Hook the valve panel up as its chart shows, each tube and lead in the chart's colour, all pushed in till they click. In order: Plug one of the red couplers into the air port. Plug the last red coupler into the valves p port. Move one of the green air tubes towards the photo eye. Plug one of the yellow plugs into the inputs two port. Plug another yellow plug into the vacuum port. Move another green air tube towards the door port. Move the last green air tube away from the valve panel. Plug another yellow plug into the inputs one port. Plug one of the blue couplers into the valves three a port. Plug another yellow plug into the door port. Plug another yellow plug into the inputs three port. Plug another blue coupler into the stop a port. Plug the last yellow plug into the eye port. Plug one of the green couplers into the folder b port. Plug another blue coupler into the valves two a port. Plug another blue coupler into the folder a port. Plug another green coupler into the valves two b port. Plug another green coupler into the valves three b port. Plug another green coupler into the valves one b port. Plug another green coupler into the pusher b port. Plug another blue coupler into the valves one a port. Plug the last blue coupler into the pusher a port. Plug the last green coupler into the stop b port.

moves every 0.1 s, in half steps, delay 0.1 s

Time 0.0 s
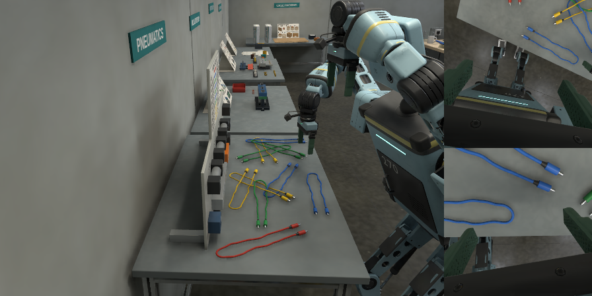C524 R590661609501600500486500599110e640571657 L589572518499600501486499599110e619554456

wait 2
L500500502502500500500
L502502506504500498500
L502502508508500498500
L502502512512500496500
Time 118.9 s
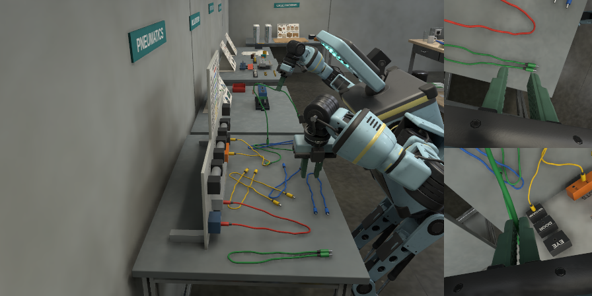C524 R569617689464593489465476409006e648610721 L562623478500597524600500498026e623607435

hold
hold
hold
hold
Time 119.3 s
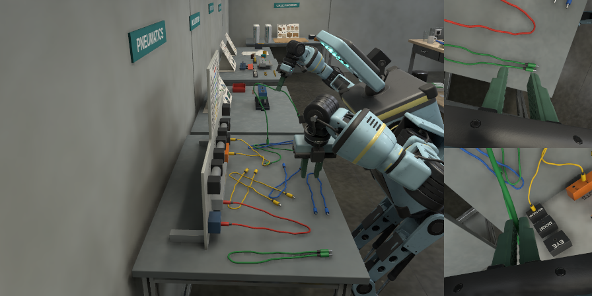C524 R569617689464593489465476409006e648610721 L562623478500597524600500498026e623607435

hold
hold
hold
hold
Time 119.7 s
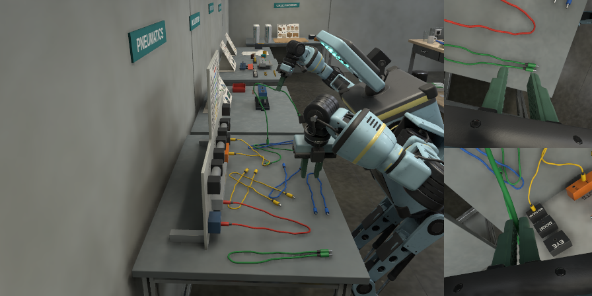C524 R569617689464593489465476409006e648610721 L562623478500597524600500498026e623607435

hold
hold
hold
hold
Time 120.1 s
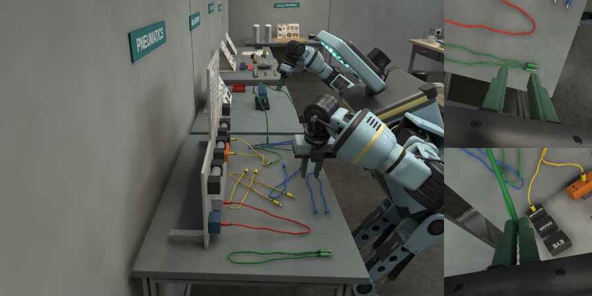C524 R569617689464593489465476409006e648610721 L562623478500597524600500498026e623607435

hold
R500492500
R500482502500500502500
R500468504498500504500
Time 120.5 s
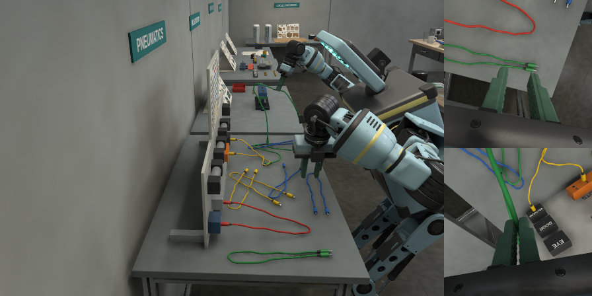C524 R569617689464593489465476409006e647610721 L562623478500597524600500498026e623607435

R502460508498500504500
R507460518500500504500
R508468530500500506500
R510484541502498504500
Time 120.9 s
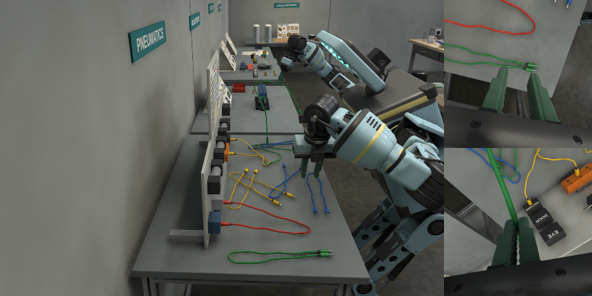C524 R570608692460591489466474409006e647608721 L562623478500597524600500498026e623607435

R513496549
R511512545504498500500
R508524536506496500500
R503540522508496498500
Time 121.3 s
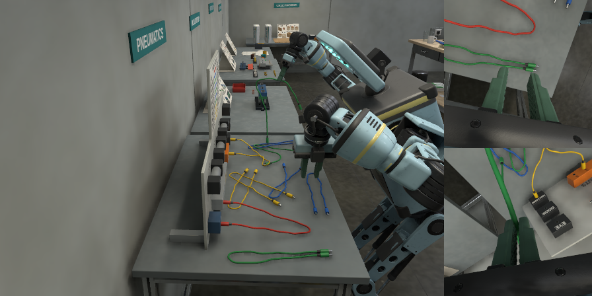C524 R572609701459591490468476408006e651610721 L562623478500597524600500498026e623607435

R499552510510496495500
R494558504510496493500
R490556505510496493500
R484556507512496493500
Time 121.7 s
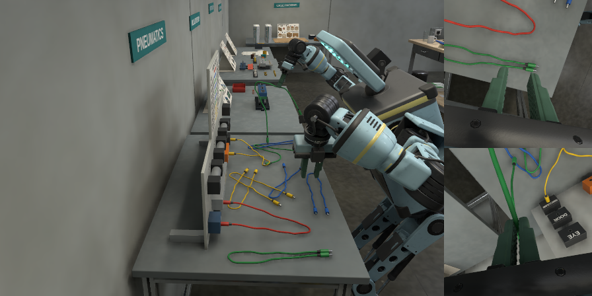C524 R572618703462592494470482406006e654612722 L562623478500597524600500498026e623607435

R481554509512496493500
R477554509512496493500
R475554510514498493500
R475550510514498493500
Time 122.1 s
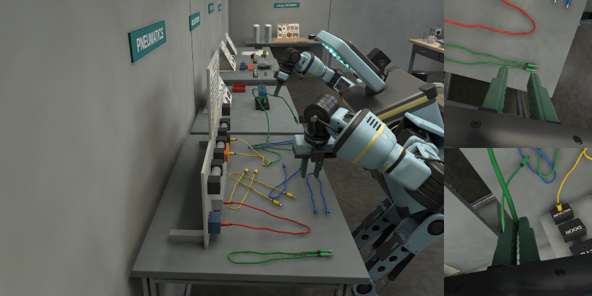C524 R568630705467594501473492404006e653614722 L562623478500597524600500498026e623607435

R478544507512498493500
R484532507508498496500
R490520505504498498500
hold
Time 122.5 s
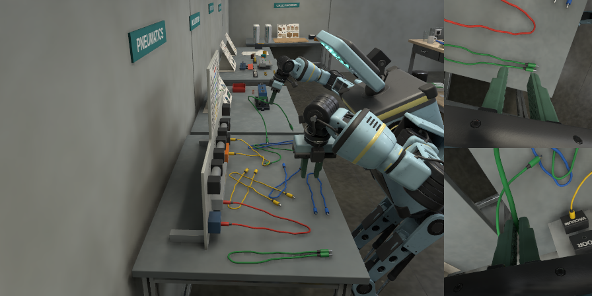C524 R563640707472596509474501403006e649614721 L562623478500597524600500498026e623607435

hold
hold
R500500500
R500500500
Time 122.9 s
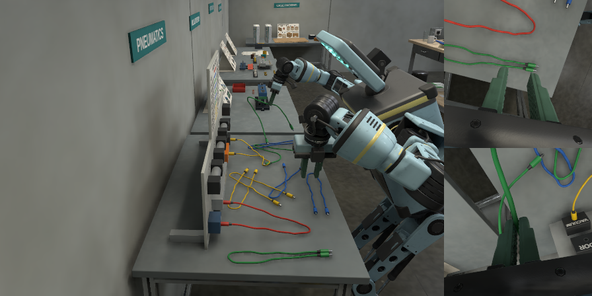C524 R563641707472596509474502403006e649614721 L562623478500597524600500498026e623607435

hold
hold
hold
hold
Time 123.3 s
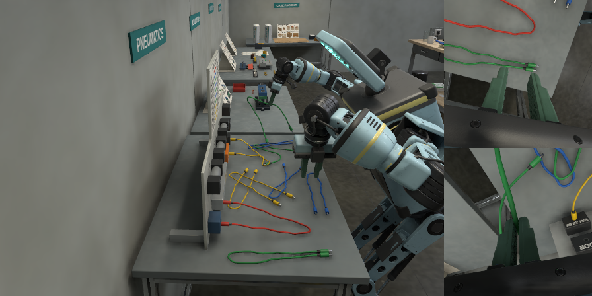C524 R563641707472596509474502403006e649614721 L562623478500597524600500498026e623607435

hold
hold
hold
hold
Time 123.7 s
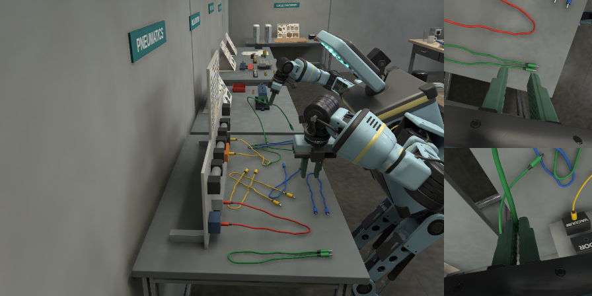C524 R563641707472596509474502403006e649614721 L562623478500597524600500498026e623607435

hold
hold
hold
hold
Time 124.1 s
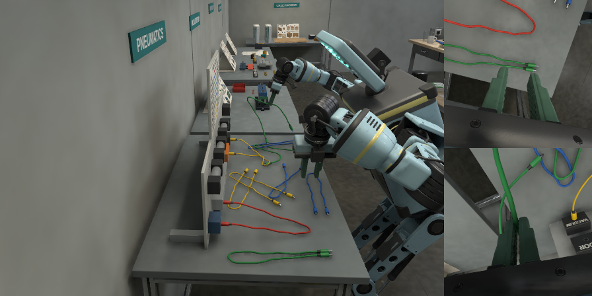C524 R563641707472596509474502403006e649614721 L562623478500597524600500498026e623607435

hold
R496508500502500498500
R490516503502500496500
R482530503502498494500
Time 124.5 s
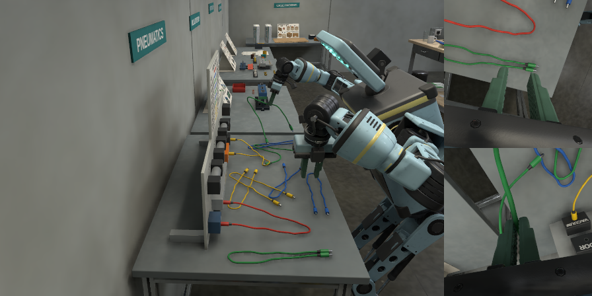C524 R563642707472596510474502403006e648614721 L562623478500597524600500498026e623607435

R474544506502498492500
R470554506501498490500
R468558506501496490500
R466558506504496492500
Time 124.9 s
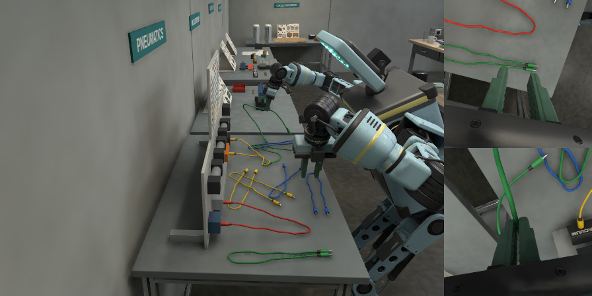C524 R558651708478597510476505403006e643615721 L562623478500597524600500498026e623607435

R466558506504498492500
R468560506501498490500
R470560506502498492500
R474562504500498494500
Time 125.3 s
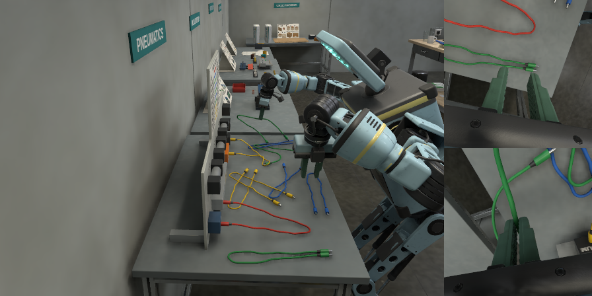C524 R550664710485598511479508403006e634618718 L562623478500597524600500498026e623607435

R478562503500498494500
R480564505498498496500e477508491
R480564503498500498500e479510491
R482558503498500498500
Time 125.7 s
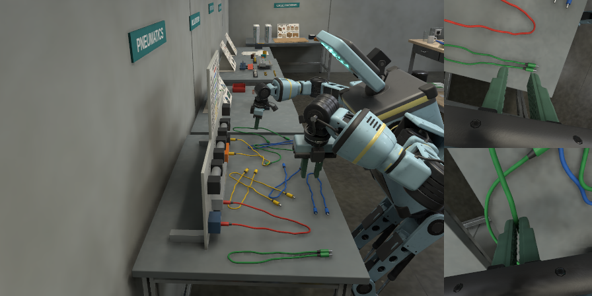C524 R545678711490599510480508402006e628621716 L562623478500597524600500498026e623607435

R486554503498498498500
R490540501498498498500
R494524500
hold
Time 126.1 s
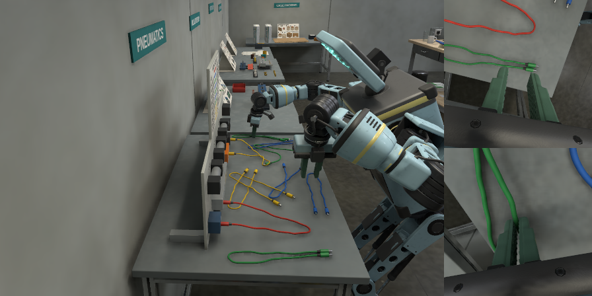C524 R542689711491599509481507402006e624624714 L562623478500597524600500498026e623607435

R500502500
hold
hold
R500500500500500500515
hold
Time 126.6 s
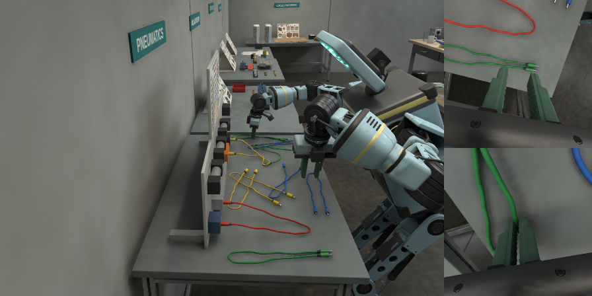C524 R542690711491599509481507402006e623625714 L562623478500597524600500498026e623607435

hold
hold
R500496500
R500486500
